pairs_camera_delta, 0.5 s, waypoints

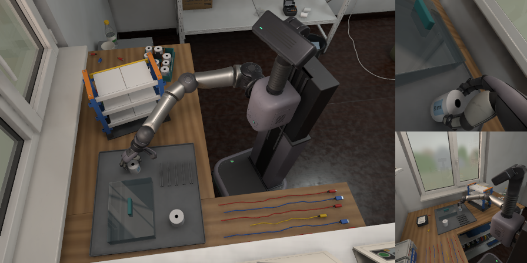R -298 153 1269, 0 54 84, -90 37 -23, 45, tips 13 9 105, 20 66 106, 5 67 105, -8 34 54. Base. Camera 1207, 0 -54 -84

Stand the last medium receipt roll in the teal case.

position x=-1 y=-12 z=-20 grip=-16 thumb thumb_x=+1 thumb_y=+18 thumb_z=-3 index index_x=-1 index_y=-10 index_z=-2 middle middle_x=+0 middle_y=-10 middle_z=-2 ring ring_x=+0 ring_y=+0 ring_z=-5
